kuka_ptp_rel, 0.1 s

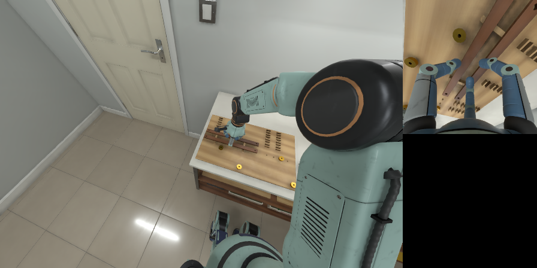R joints -24 29 104 -6 38 28, 432 201 856, 1 0 -100, 100 1 1, 40, tips 0 -28 147, 24 14 146, -24 14 146. Torso joints 239. Base. Head 19 58. Camera 40 233 1473, 51 18 -84, 33 -94 0

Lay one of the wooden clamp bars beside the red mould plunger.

PTP_REL {A1 0.02, A2 0.40, A3 0.13, A4 -0.06, A5 -0.52, A6 0.06}
GRIP(40.0)
